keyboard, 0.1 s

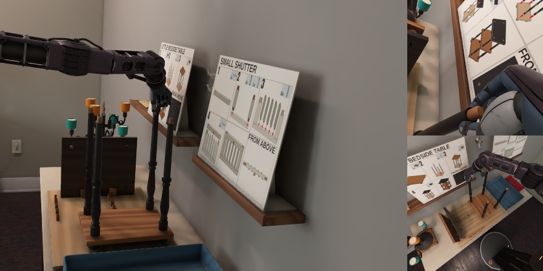R -137 291 1524, 0 100 0, 27 0 96, 6, tips 12 26 104, 13 53 105, 6 37 60, -8 34 53, -18 33 49. Base. Camera 707, 2 23 97, 100 -9 0

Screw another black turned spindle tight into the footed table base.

> e4 x6 index 1 -1 0 middle 0 0 -1 ring 0 0 -1
